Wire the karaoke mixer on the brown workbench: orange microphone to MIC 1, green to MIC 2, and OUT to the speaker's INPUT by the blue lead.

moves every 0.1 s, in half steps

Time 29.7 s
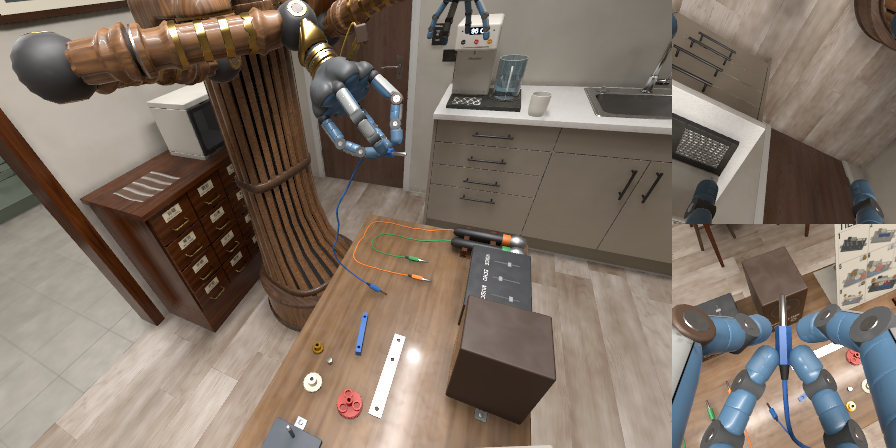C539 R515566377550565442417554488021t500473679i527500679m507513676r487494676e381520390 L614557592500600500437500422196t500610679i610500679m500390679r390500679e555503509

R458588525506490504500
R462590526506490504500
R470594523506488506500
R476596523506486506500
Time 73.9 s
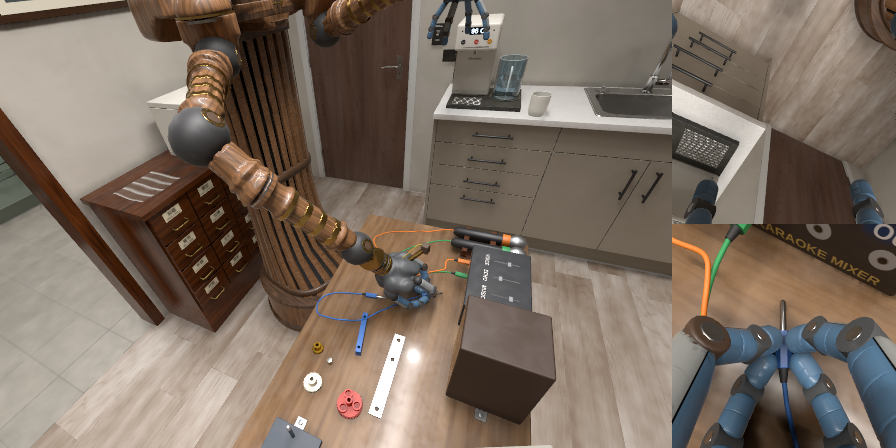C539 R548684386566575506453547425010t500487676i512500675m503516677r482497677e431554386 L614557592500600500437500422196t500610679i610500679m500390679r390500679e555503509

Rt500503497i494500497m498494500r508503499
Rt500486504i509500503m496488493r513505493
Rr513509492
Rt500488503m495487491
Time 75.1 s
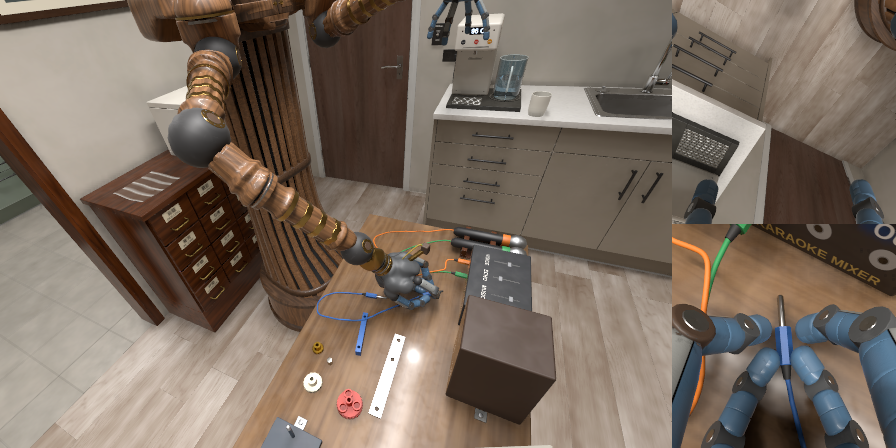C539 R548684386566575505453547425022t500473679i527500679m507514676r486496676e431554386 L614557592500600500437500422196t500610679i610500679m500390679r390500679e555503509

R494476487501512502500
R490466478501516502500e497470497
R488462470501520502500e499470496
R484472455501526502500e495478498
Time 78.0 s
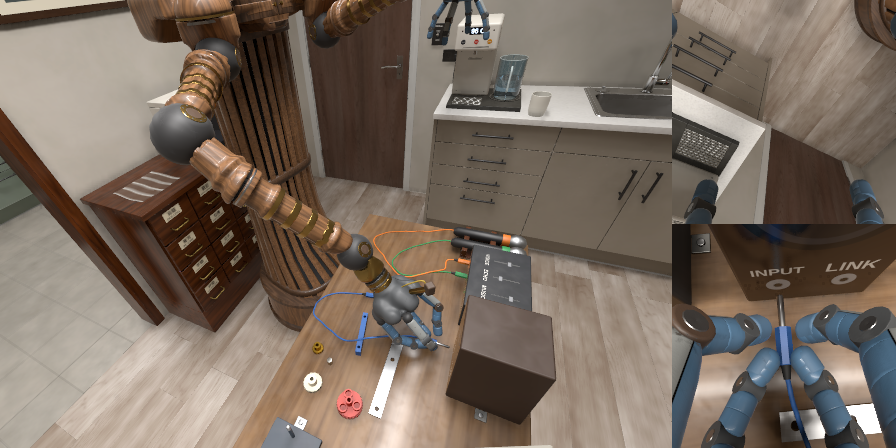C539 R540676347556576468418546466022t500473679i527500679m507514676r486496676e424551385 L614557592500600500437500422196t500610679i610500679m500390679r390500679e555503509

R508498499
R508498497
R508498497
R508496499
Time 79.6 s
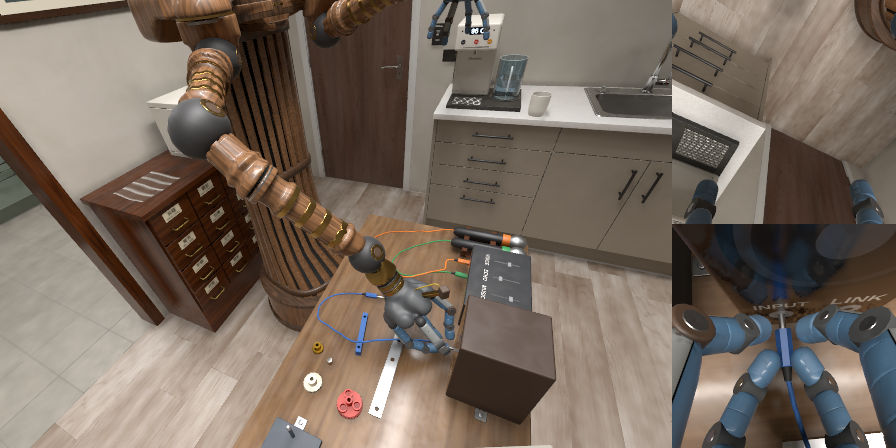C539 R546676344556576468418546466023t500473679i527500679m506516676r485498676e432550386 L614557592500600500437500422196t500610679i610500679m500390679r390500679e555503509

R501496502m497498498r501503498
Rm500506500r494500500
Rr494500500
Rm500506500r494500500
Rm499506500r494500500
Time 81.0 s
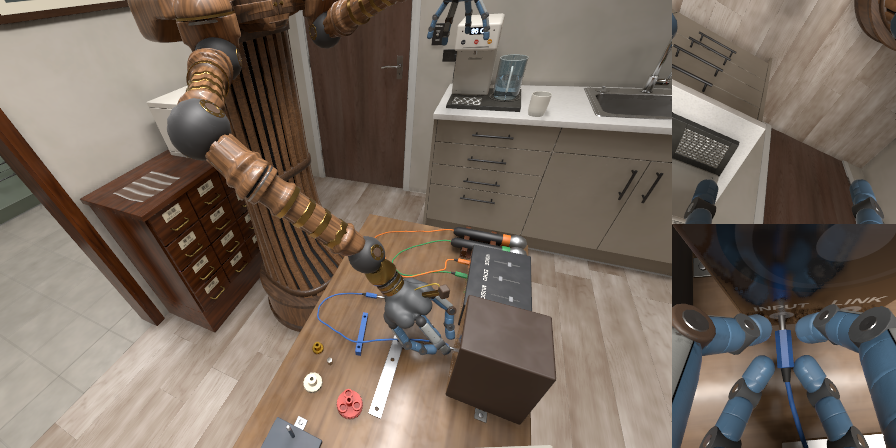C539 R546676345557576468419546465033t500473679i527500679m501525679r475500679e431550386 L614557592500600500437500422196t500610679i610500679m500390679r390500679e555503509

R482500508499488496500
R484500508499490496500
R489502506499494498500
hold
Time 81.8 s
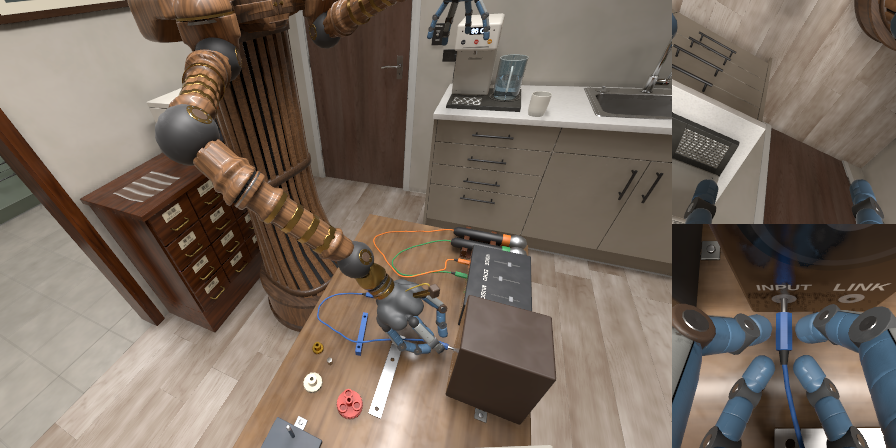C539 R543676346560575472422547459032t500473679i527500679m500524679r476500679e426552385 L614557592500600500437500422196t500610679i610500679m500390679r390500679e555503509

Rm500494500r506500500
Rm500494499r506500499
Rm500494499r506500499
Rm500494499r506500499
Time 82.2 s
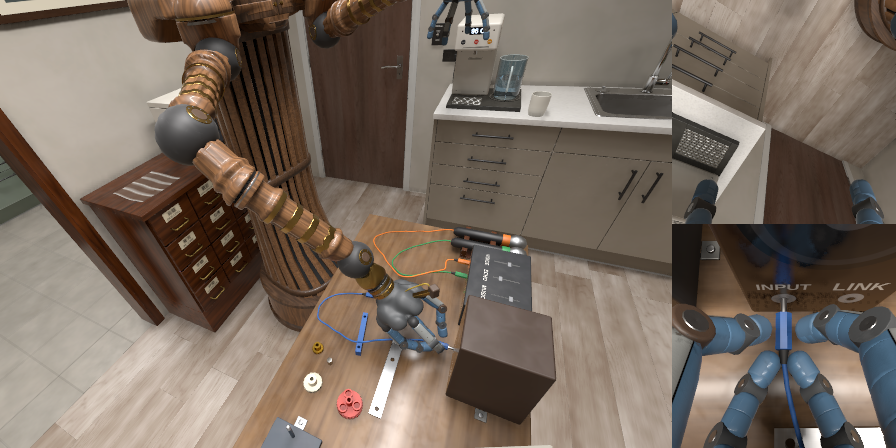C539 R543676346560575472422547459024t500473679i527500679m500516679r483500679e426552385 L614557592500600500437500422196t500610679i610500679m500390679r390500679e555503509

Rm500494499r506500499
Rm500494499r506501499
Rm499494499r506502499
Rm498494499r506503499
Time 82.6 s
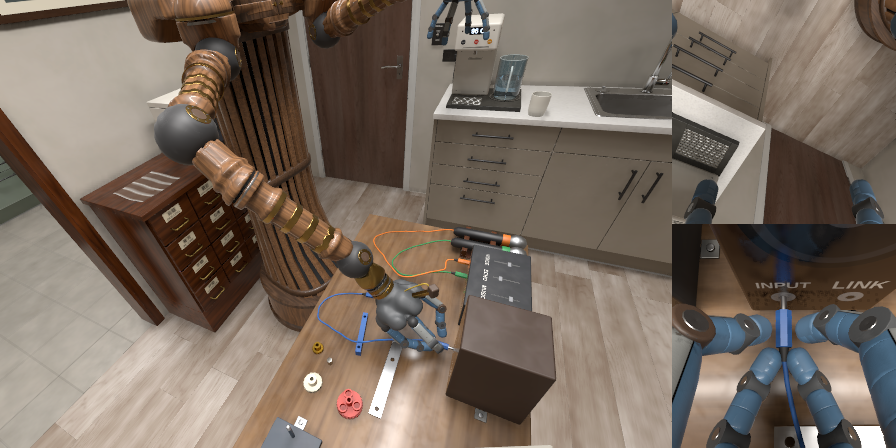C539 R542676346560575472422547459023t500473679i527500679m501515680r485499680e426552385 L614557592500600500437500422196t500610679i610500679m500390679r390500679e555503509

Rr506504499
Rm496492497r508504497
hold
R503498501
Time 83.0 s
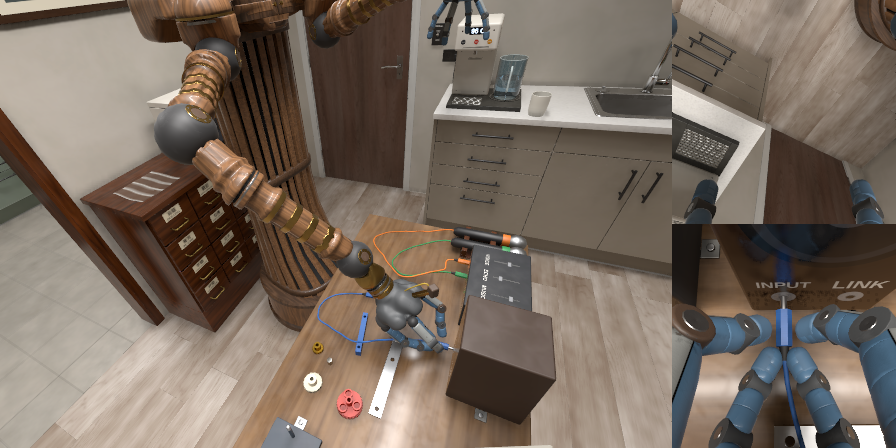C539 R542676346560575472422547459022t500473679i527500679m501515681r486500681e426551385 L614557592500600500437500422196t500610679i610500679m500390679r390500679e555503509

R506498500
R509496497
R513496495
R516496497
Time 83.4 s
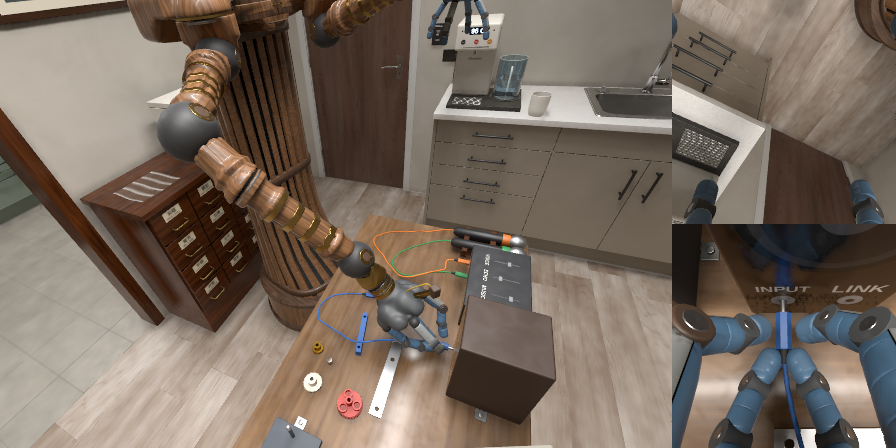C539 R543676345560575472422547459023t500473679i527500679m500516682r484500682e428551386 L614557592500600500437500422196t500610679i610500679m500390679r390500679e555503509

R515496495r509503496
R515496495
R517496494m499491495r510502495
R519496494r511501495
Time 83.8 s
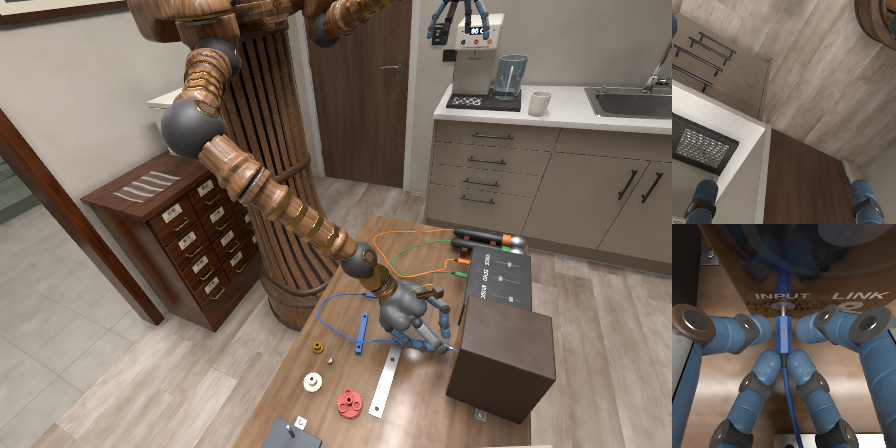C539 R544676345560575472422547459024t500473679i527500679m499517682r483502682e430550386 L614557592500600500437500422196t500610679i610500679m500390679r390500679e555503508

R521496493
R522498490
R524498490
R519498494
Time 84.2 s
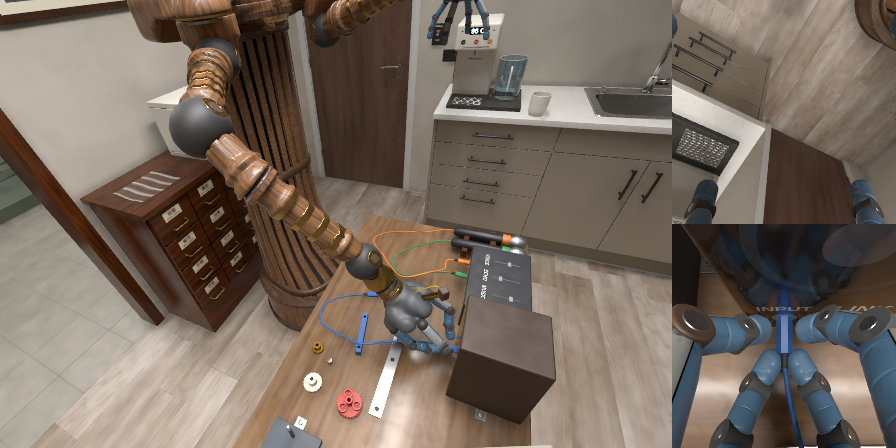C539 R547676344559575472422547459024t500473679i527500679m499517681r484502682e433550386 L614557592500600500437500422196t500610679i610500679m500390679r390500679e555503509

hold
hold
hold
hold
R506498500
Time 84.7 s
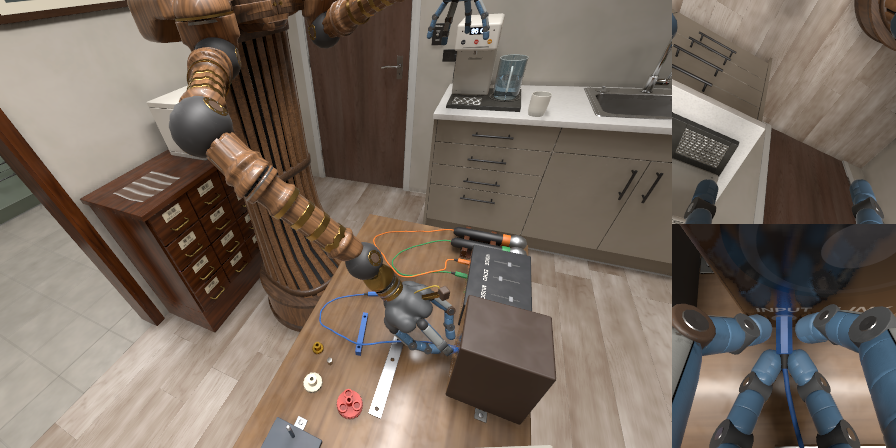C539 R547676344560575472422547459025t500473679i527500679m499517681r483502682e434549386 L614557592500600500437500422196t500610679i610500679m500390679r390500679e555503509

R499498503499500498500
R493500504
R490498508500500500500
R492498507
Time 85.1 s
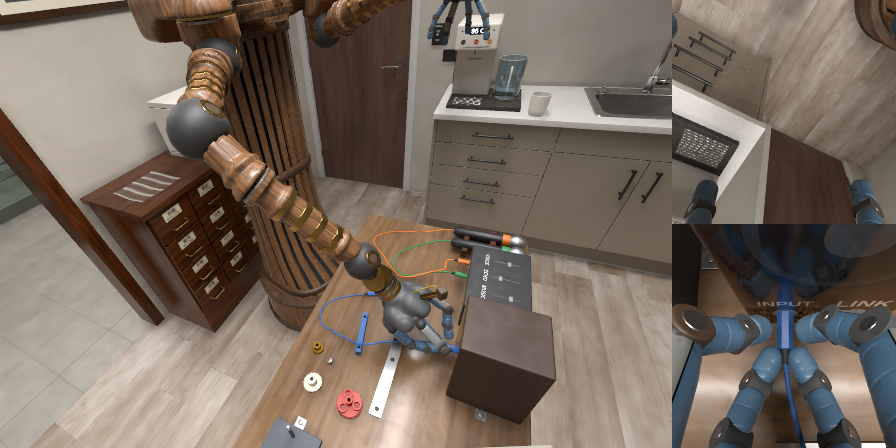C539 R546676345560576473422547459022t500473679i527500679m503514681r487499681e432550386 L614557592500600500437500422196t500610679i610500679m500390679r390500679e555503509

Rm494493497r506504497
Rm494494497r506505497
hold
R495496504m500506501r494500501
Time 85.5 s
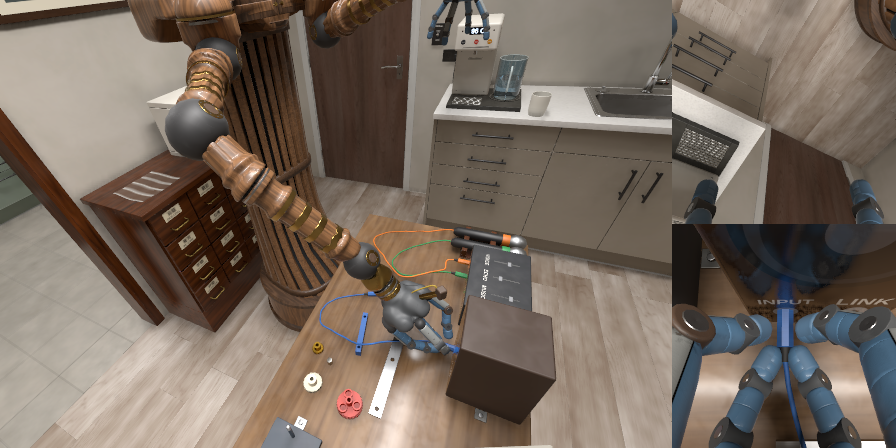C539 R546677345560575472422547459021t500473679i527500679m503514681r487498681e431550386 L614557592500600500437500422196t500610679i610500679m500390679r390500679e555503509

hold
Rm500506500
Rm500506500r494500500
Rm498504500r494501500
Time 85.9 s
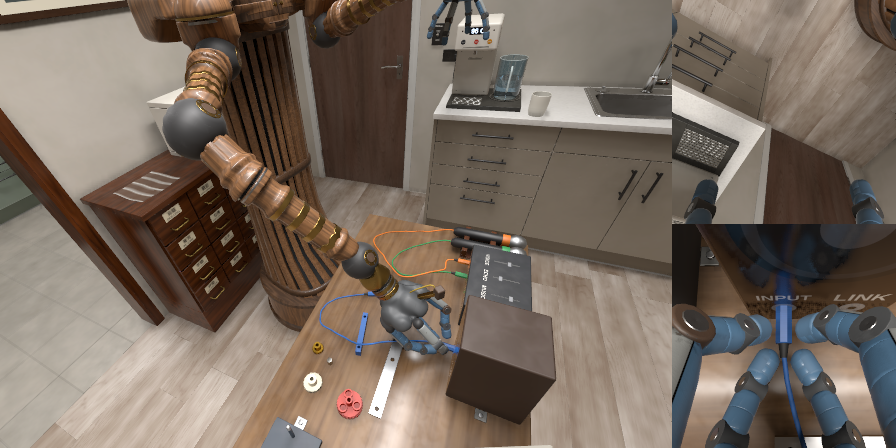C539 R545676345560575472422547459028t500473679i527500679m503520681r481499682e430550386 L614557592500600500437500422196t500610679i610500679m500390679r390500679e555503509

Rm498502499r494501500
Rr497501499
Rm499500498r500501498
hold
hold
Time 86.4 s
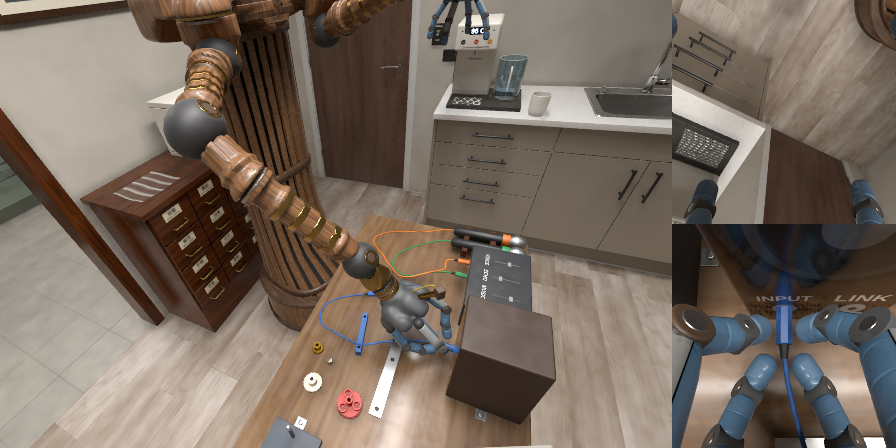C539 R545676345560575472422547459029t500473679i527500679m501522679r478500679e431550386 L614557592500600500437500422196t500610679i610500679m500390679r390500679e555503509

hold
R492478507t500501500r500500499
R482456510t500504498i494500497m500495497r505500496
R472438516t500502500i498500500m500501500r499500500e468452494
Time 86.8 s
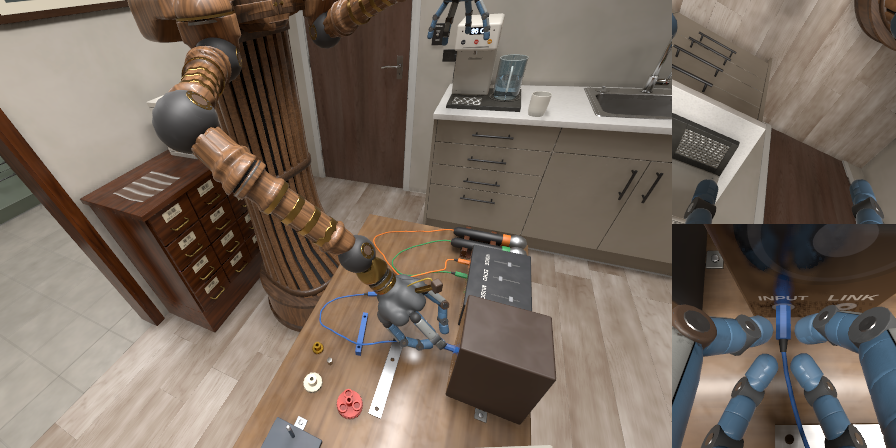C539 R542670346560575472422547459025t500475678i524500677m500520677r480500677e428546385 L614557592500600500437500422196t500610679i610500679m500390679r390500679e555503509

R463432527500498500500t500502499i497500499m500497499r502500499
R446446546500492500500t500506497i491500496m500491496r509500496
R433468563500486500500t500512494i483500491m500482490r518500490
R426490574500482500500
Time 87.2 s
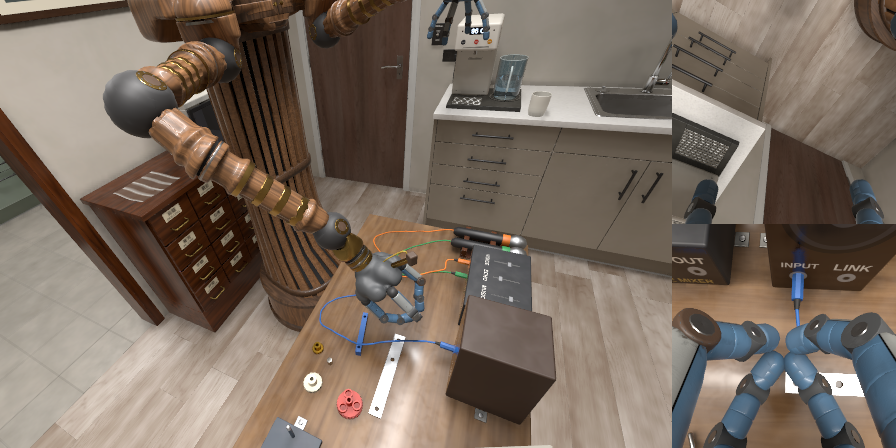C539 R530660356561575476425546453007t500484674i513499673m501510672r490499672e413536384 L614557592500600500437500422196t500610679i610500679m500390679r390500679e555503509

R426506580502480499500t500495504i508500505m499511505r489500505
R424514581502480499500i511501507e418522507
R424514581502480499500m499512506e421524510
R425514583501480497500t500498501e426512513
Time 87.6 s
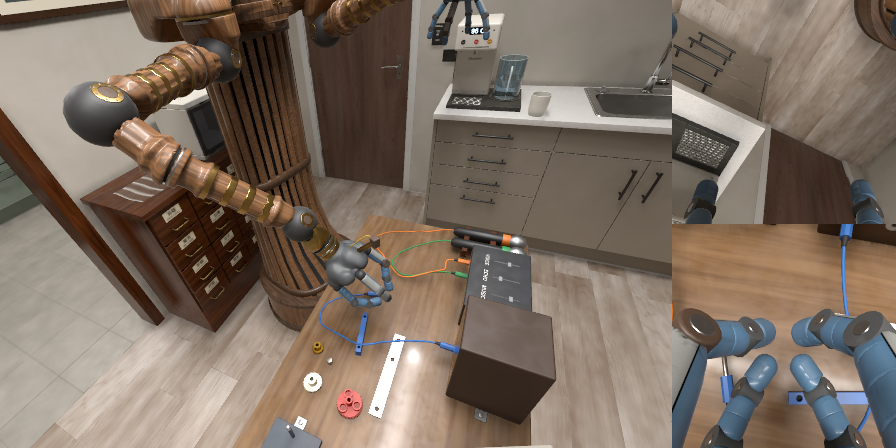C539 R513662374565575485432547443026t500477679i523500679m500522678r478500678e392539385 L614557592500600500437500422196t500610679i610500679m500390679r390500679e555503509

R426512580501480497500e435510514
R434512573500482500500
R442510564500484500500
R455508553502488499500
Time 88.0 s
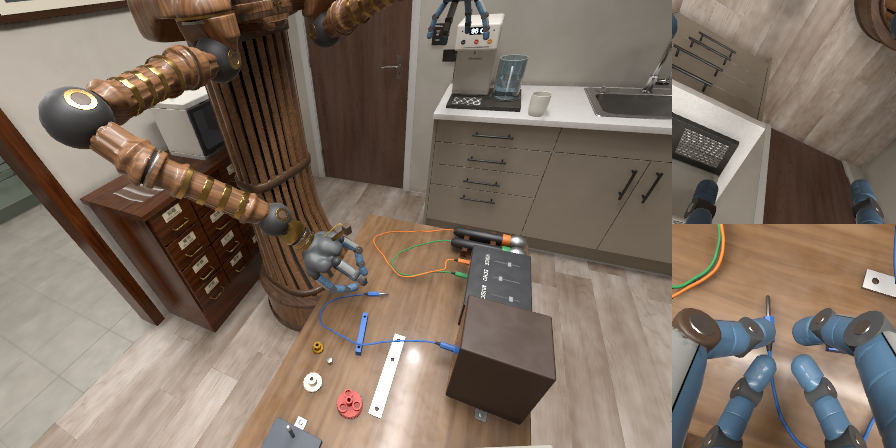C539 R499665389567574493440547435026t500477679i523500679m500523679r477500678e378541389 L614557592500600500437500422196t500610679i610500679m500390679r390500679e555503509

R465508539503490501500
R480504522
R494500508500498500500
hold
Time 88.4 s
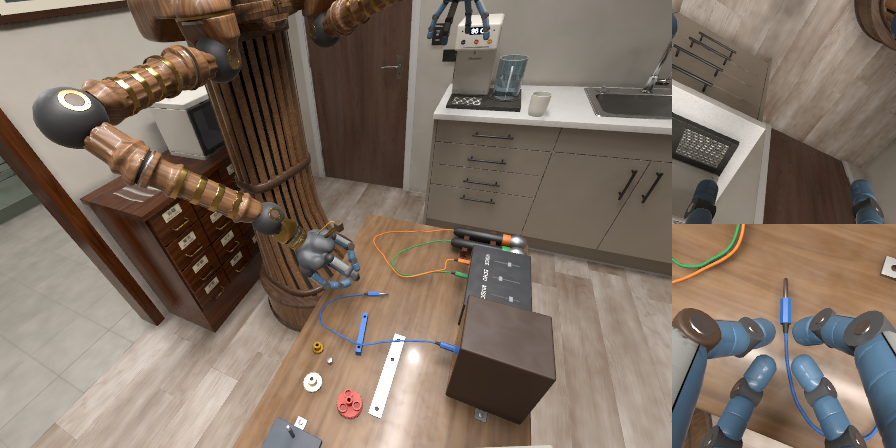C539 R495666392567574495443547433026t500477679i523500679m500523679r477500678e374541390 L614557592500600500437500422196t500610679i610500679m500390679r390500679e555503509

hold
R522512501
R546528497
R558536495
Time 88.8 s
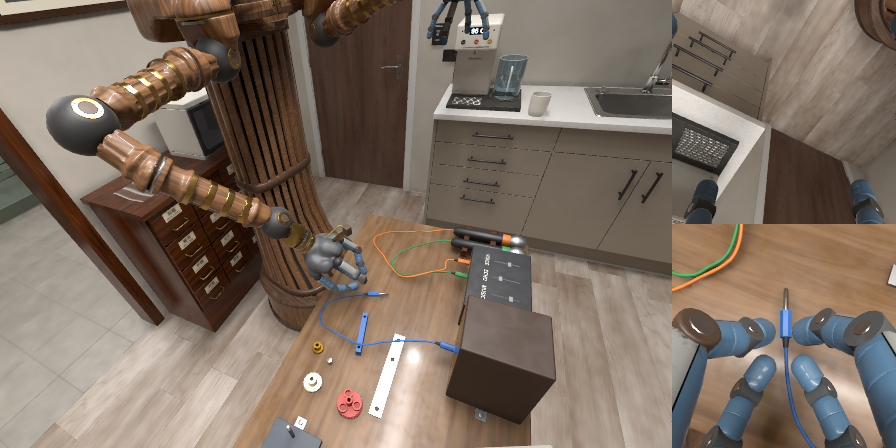C539 R500669392567574495443547433026t500477679i523500679m500523679r477500678e379544389 L614557592500600500437500422196t500610679i610500679m500390679r390500679e555503509

R555538494
R539538497
R523534500
R509528501500502500500
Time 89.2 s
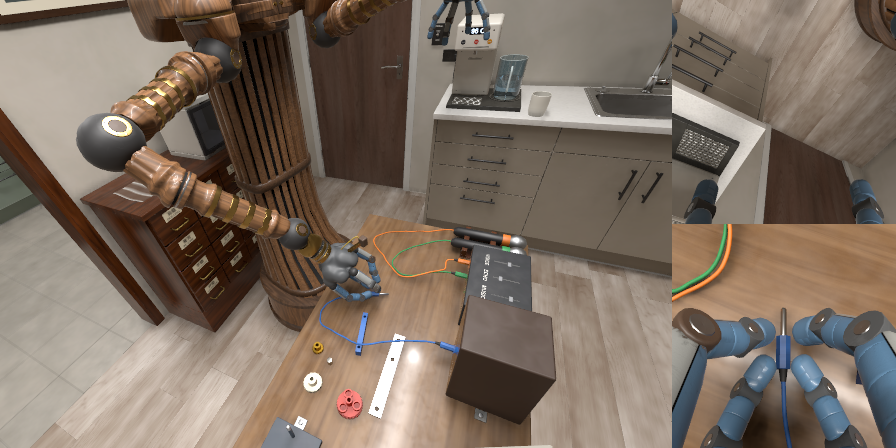C539 R510679391567574496443547433026t500477679i523500679m500523679r477500678e388553387 L614557592500600500437500422196t500610679i610500679m500390679r390500679e555503508

R503524503
R503518503
R503514503
hold
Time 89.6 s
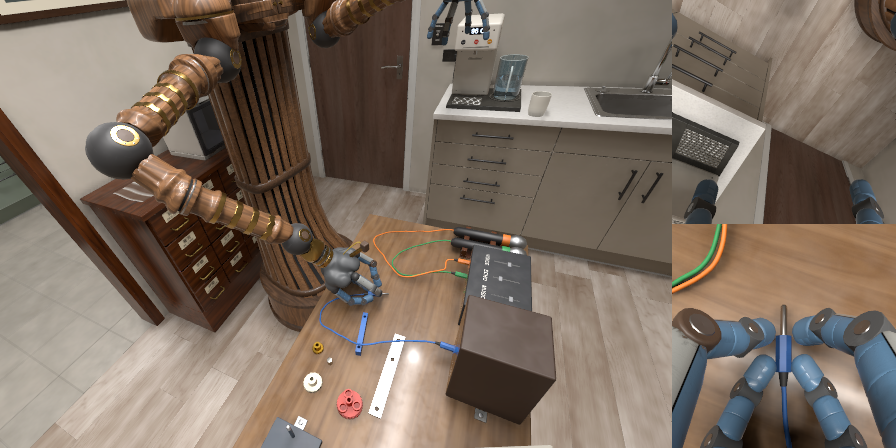C539 R511683391567574495442548434026t500477679i523500679m500522678r477499678e389557387 L614557592500600500437500422196t500610679i610500679m500390679r390500679e555503509

R499500503
hold
Rm499502501
R499500503t500503500i497500500m499498501r501501501
R501504502t500505500i495500500m499496501r504501501
R501506502i494500499m499498500r499501500
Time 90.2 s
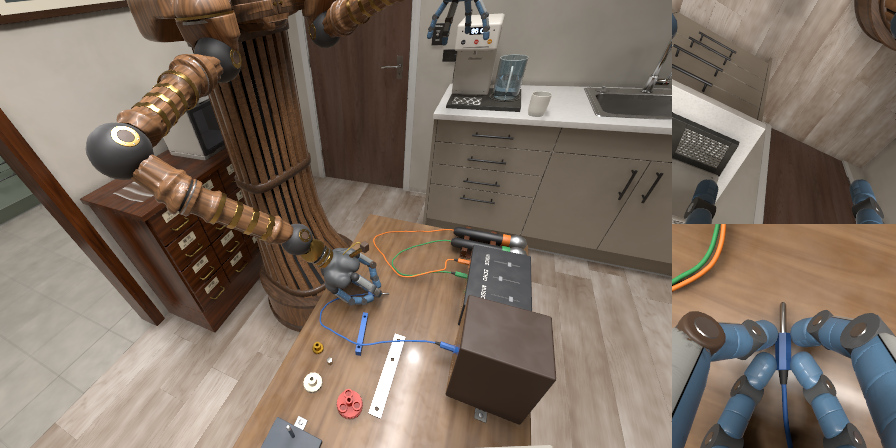C539 R510683391566575495442547434019t500480679i520500679m502519679r480498679e389558387 L614557592500600500437500422196t500610679i610500679m500390679r390500679e555503509

R501506502t500505500i494500500m499502500
Rt500504497i493500496m498492496r507502496
Rt500511493i484500489m498482490r518503491
Rt500516489i475500482m498472483r528503484
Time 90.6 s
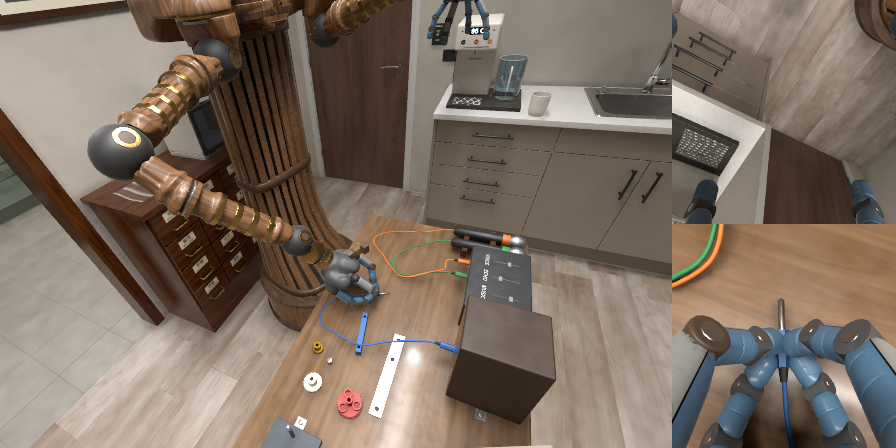C539 R511684390566575495442547434007t500488675i510500674m504515677r484495676e389558387 L614557592500600500437500422196t500610679i610500679m500390679r390500679e555503508

Rt500515490i478500484m497472481r528504482
Rm495473481
Rt500513491i479500485m495472480r526505482
Rt500485504i509500503m494487492r512506492
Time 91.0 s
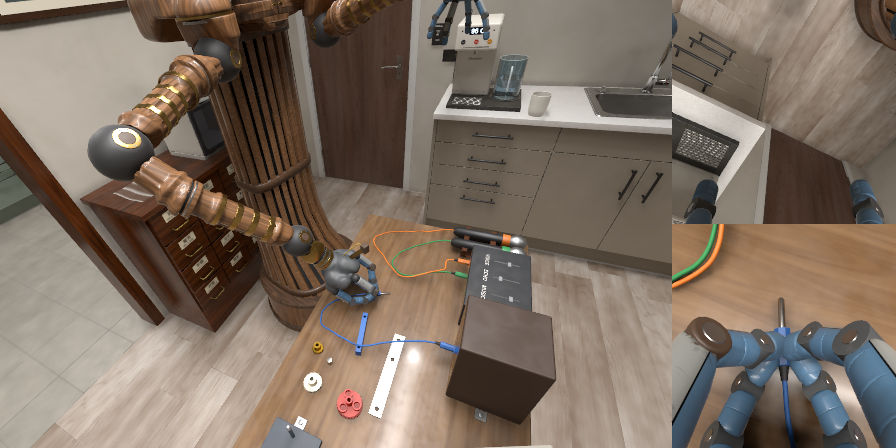C539 R511684390567575495442547434005t500490674i509500673m505514676r486495675e389558387 L614557592500600500437500422196t500610679i610500679m500390679r390500679e555503509

hold
Rt500485505
Ri510501504m493488493r511507494
Ri510501503
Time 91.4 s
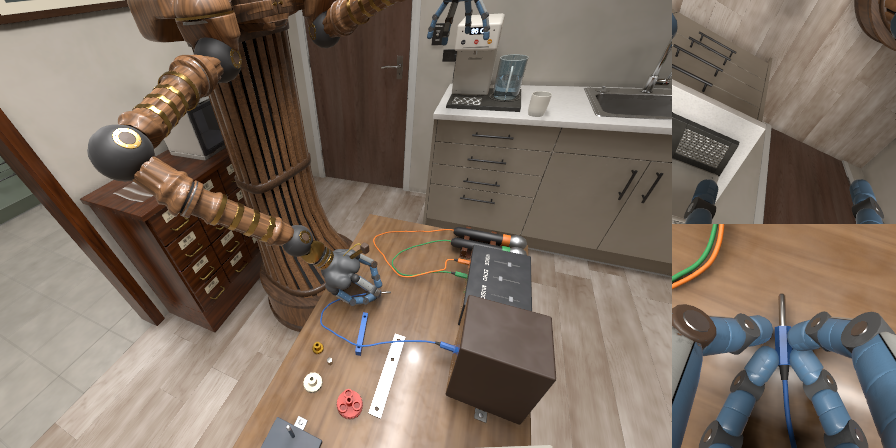C539 R511684390567575495442547434020t500473679i520499677m506513675r487494674e389558387 L614557592500600500437500422196t500610679i610500679m500390679r390500679e555503509

Ri509501503
hold
hold
hold
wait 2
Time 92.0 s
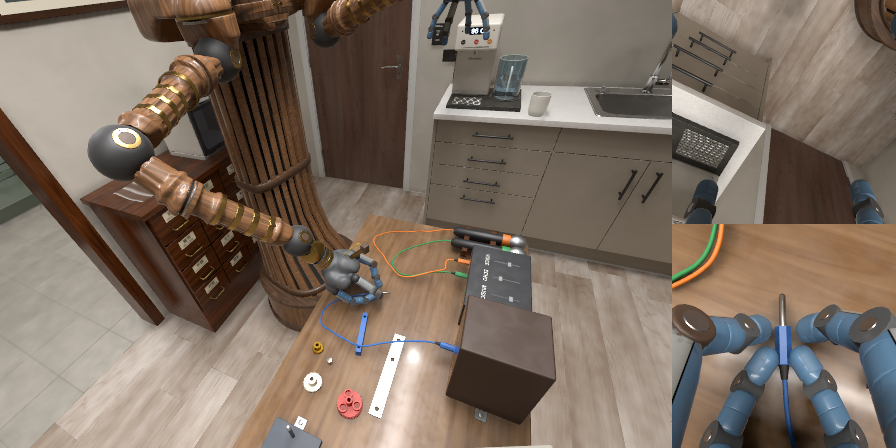C539 R511684390567575495442547434021t500473679i527500679m506513675r487494675e389558388 L614557592500600500437500422196t500610679i610500679m500390679r390500679e555503509

Re503508501
hold
R499496503e499510503
R494482502e488498502
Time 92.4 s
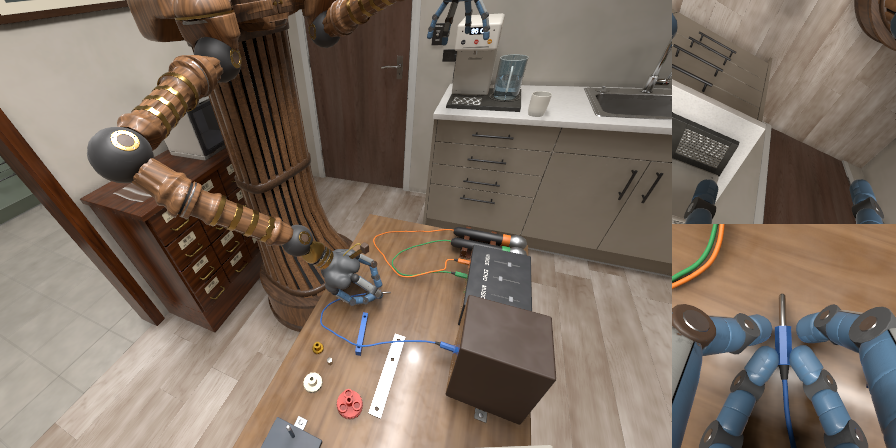C539 R510684391566575495442548434021t500473679i527500679m506513675r487494675e388560388 L614557592500600500437500422196t500610679i610500679m500390679r390500679e555503509

R487468500500502500500e487482500
R482452498e484458497
R478438497500504500500e486444496
R473424495501506502500e482428498
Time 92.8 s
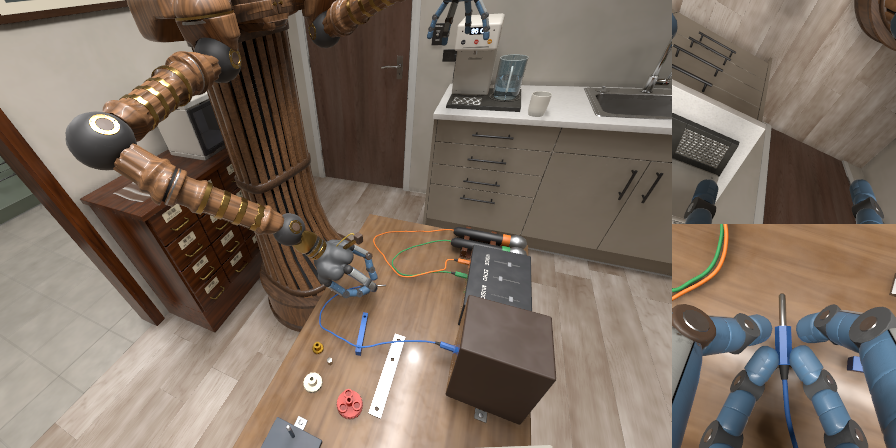C539 R506672389566575494440547435021t500473679i527500679m506513675r487494675e383552388 L614557592500600500437500422196t500610679i610500679m500390679r390500679e555503509

R470410491501506502500
R471402491501506502500
R473400490501506502500
R479400488500506500500
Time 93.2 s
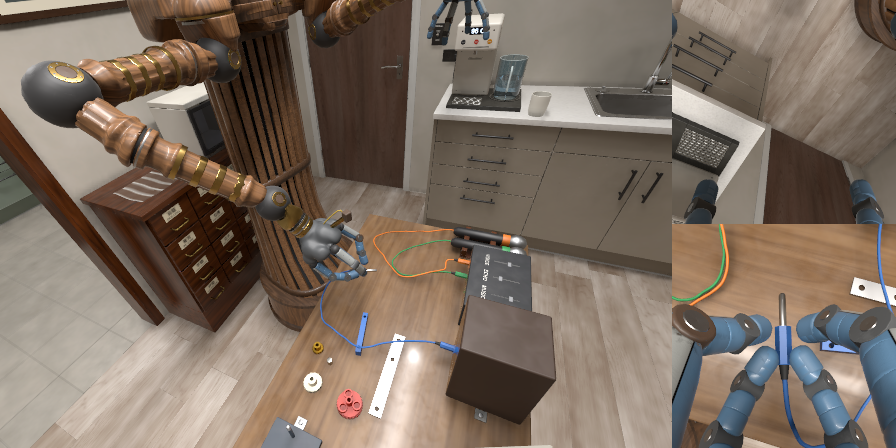C539 R500651386565576490436547439021t500473679i527500679m506513675r487494675e377530389 L614557592500600500437500422196t500610679i610500679m500390679r390500679e555503509

R485400486500506500500e497398516
R493400486501506502500e508394518
R504398488501506502500e526390521
R522402490500506500500
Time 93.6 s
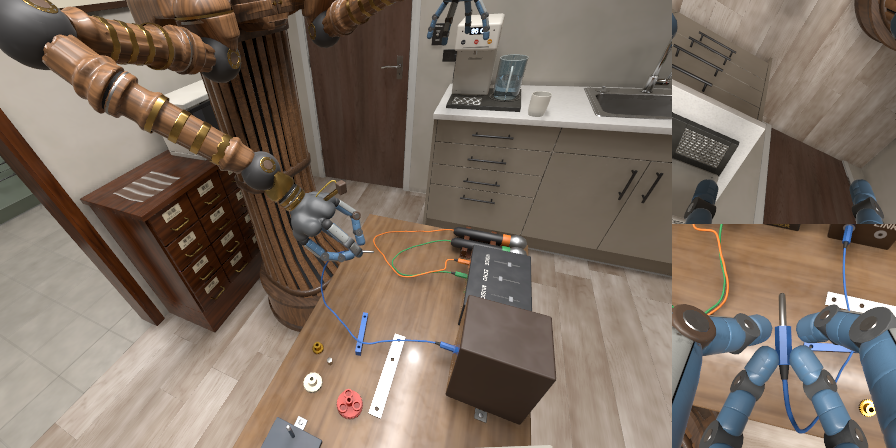C539 R499629383563576487433546442021t500473679i527500679m506513675r487494675e377507394 L614557592500600500437500422196t500610679i610500679m500390679r390500679e555503509

R539406491500506500500
R552414491501506502500
R566420494499506503500e580422519
R580440500498506501500e573464505
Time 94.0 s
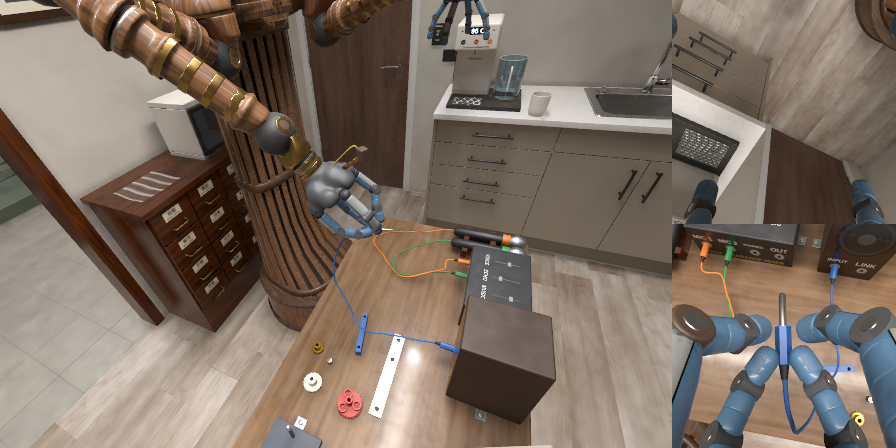C539 R512611381562577484429545446021t500473679i527500679m506513675r487494675e391487399 L614558592500600500437500422196t500610679i610500679m500390679r390500679e555503508

R589466506500508500500e567504486
R589504512501508502500e567544467
R584538516499508503500e567578454
R573562517498508501500e564598453
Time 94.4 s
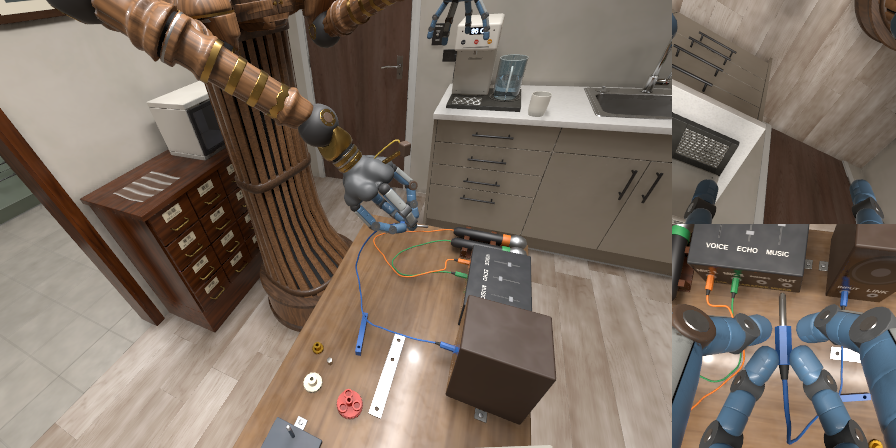C539 R531615383560578481426545450021t500473679i527500679m506513675r487494674e405493394 L614557592500600500437500422196t500610679i610500679m500390679r390500679e555503508

R563574517500508500500e557606457
R549584513500506500500
R536592507498506501500
R522598501497508499500
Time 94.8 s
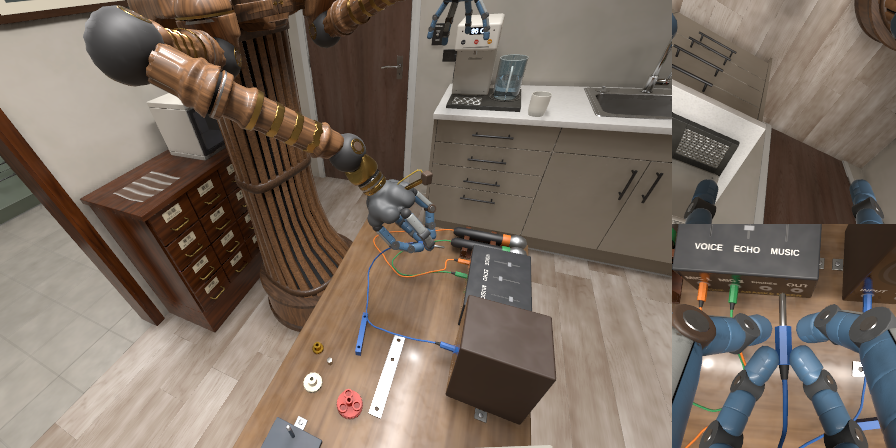C539 R541632385558579479423544454021t500473679i527500679m506513675r487494675e416515387 L614557592500600500437500422196t500610679i610500679m500390679r390500679e555503508

R509600497497508499500
R505602496498508501500
R505600496498506501500e521606495
R509598490498506501500e519600500
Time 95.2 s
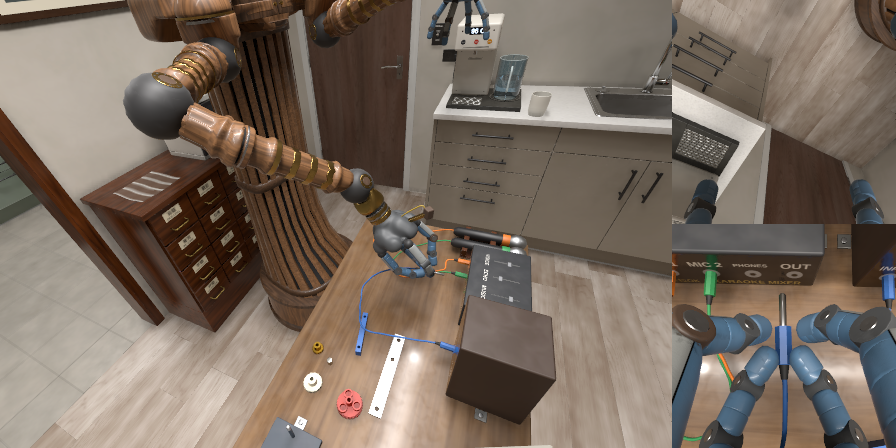C539 R544657383556579475420543458021t500473679i527500679m506513675r487494675e420538384 L614557592500600500437500422196t500610679i610500679m500390679r390500679e555503509

R516590484e527592505
R519574481e528568507
R517558482
R514544487
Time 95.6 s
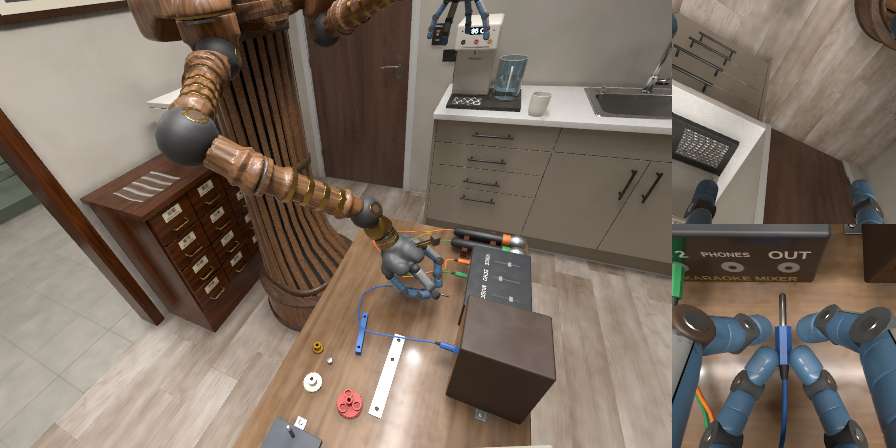C539 R549672379556579474420543459021t500473679i527500679m506513675r487494675e426553385 L614557592500600500437500422196t500610679i610500679m500390679r390500679e555503509

R511530488
R506514494
hold
hold
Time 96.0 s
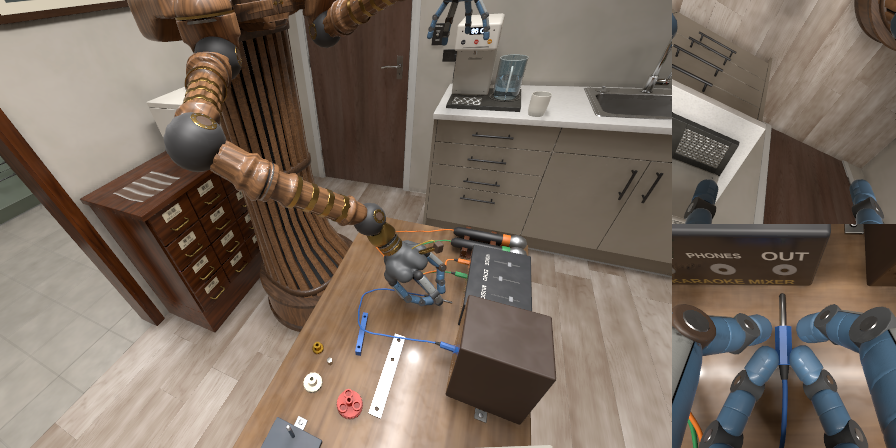C539 R550675377556579474420543459021t500473679i527500679m506513675r487494675e428556386 L614557592500600500437500422196t500610679i610500679m500390679r390500679e555503508

hold
hold
R503500501500502500500
R508502497499504498500
R509502497
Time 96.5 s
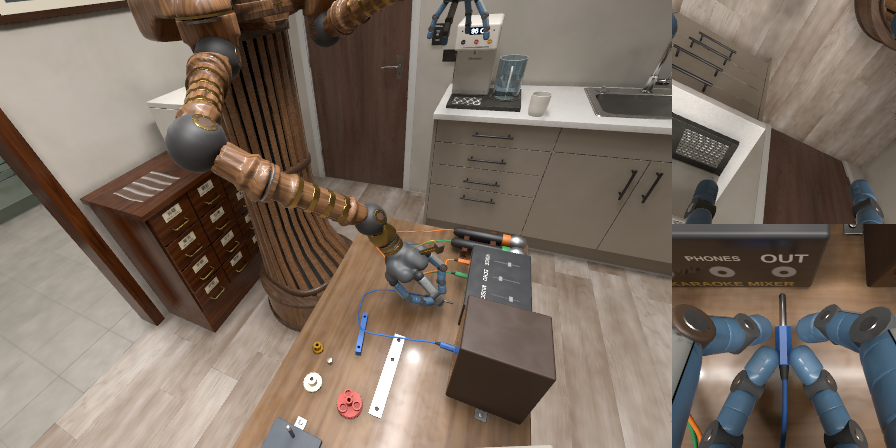C539 R551676377556578473420544460021t500473679i527500679m506513675r487494675e428557386 L614557592500600500437500422196t500610679i610500679m500390679r390500679e555503509

R508502497499504498500
R508502499
R508500497499502498500
R508498497
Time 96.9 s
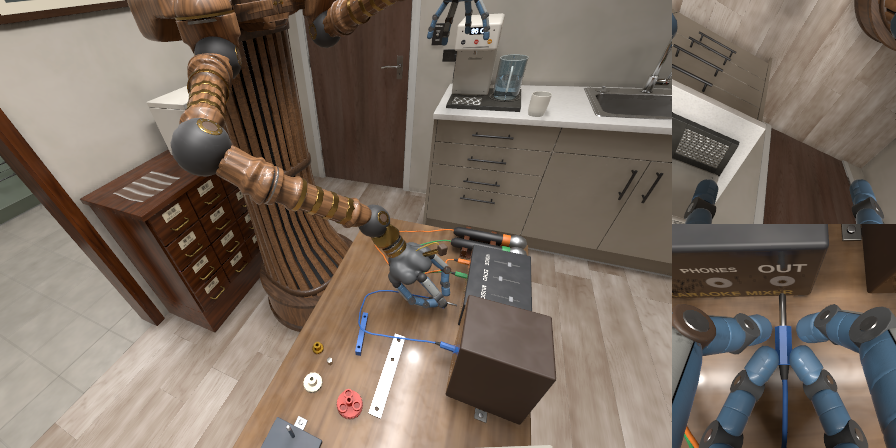C539 R553677376556578472419544461021t500473679i527500679m506513675r487494675e430559387 L614557592500600500437500422196t500610679i610500679m500390679r390500679e555503509

R508498497
R510498499
R510498499
R509496497
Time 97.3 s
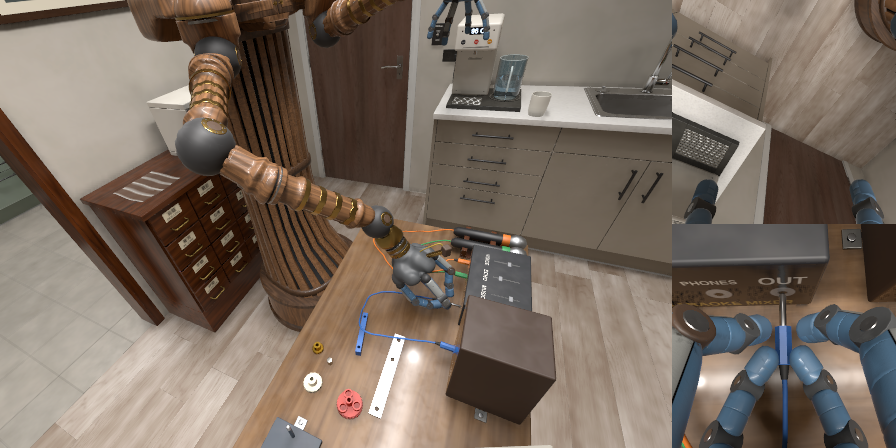C539 R555677375556578472419545461021t500473679i527500679m506513675r487494675e432559387 L614557592500600500437500422196t500610679i610500679m500390679r390500679e555503508

R507496496
R508496497
R509496497
R509496497
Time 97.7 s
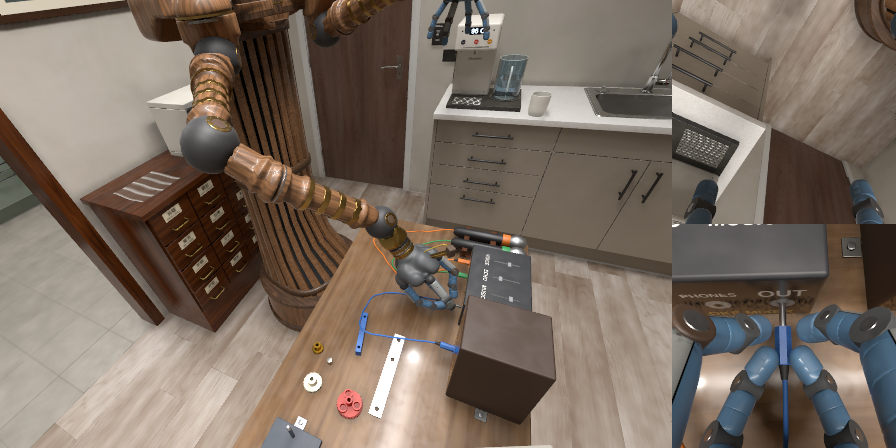C539 R557676374556578472419545461021t500473679i527500679m506513675r487494675e434558388 L614557592500600500437500422196t500610679i610500679m500390679r390500679e555503509

R509498497
R511498496
hold
hold
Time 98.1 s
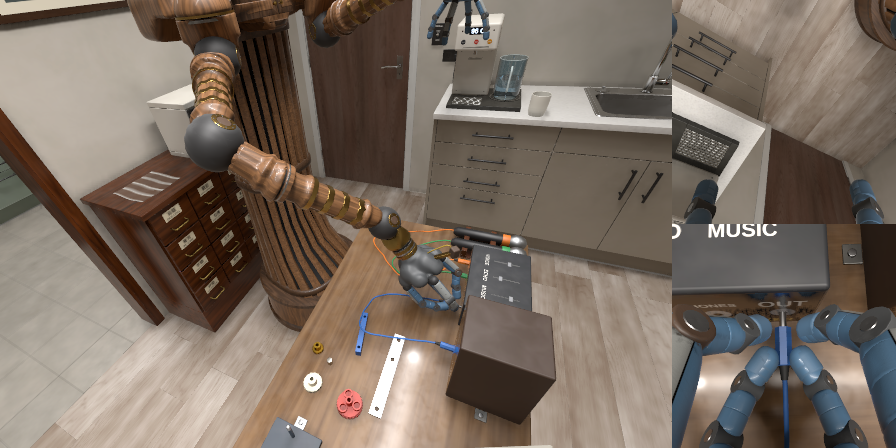C539 R559676373556578472419544461021t500473679i527500679m506513676r487494675e436558388 L614557592500600500437500422196t500610679i610500679m500390679r390500679e555503508

hold
hold
Rm500506500r494500500
hold
Rm500506500r494500500
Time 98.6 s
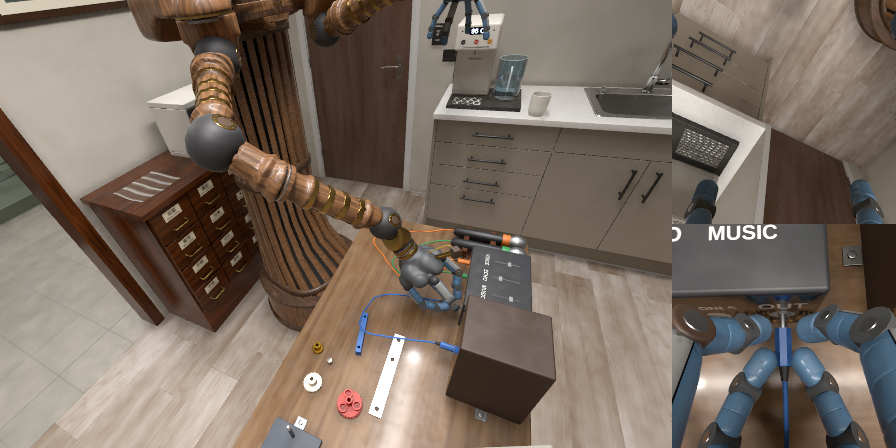C539 R559676373556578472419545461024t500473679i527500679m506517675r483494674e436558388 L614557592500600500437500422196t500610679i610500679m500390679r390500679e555503509

R499498503m500506500r494500500
Rm497506500r493503501
Rm495506502r494504503
Rm495504503r497505503
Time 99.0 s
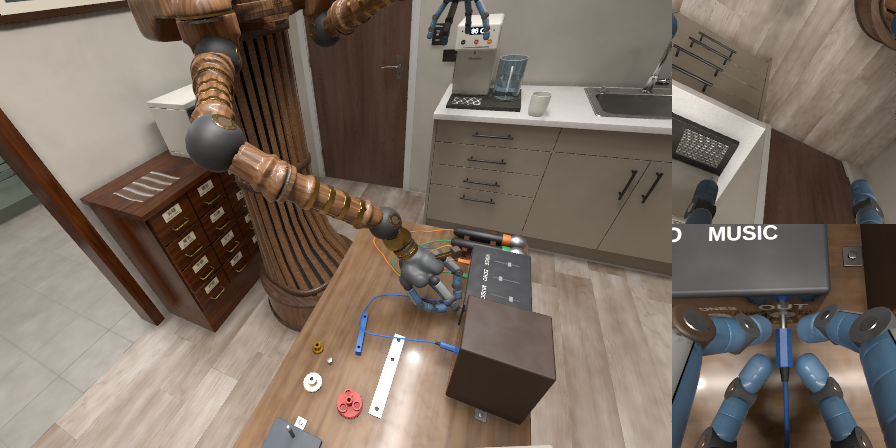C539 R560676373556578472419545461031t500473679i527500679m504524676r476496675e436558388 L614557592500600500437500422196t500610679i610500679m500390679r390500679e555503509

Rm497501502r500503502
Rm498500502r501502502
hold
hold
hold
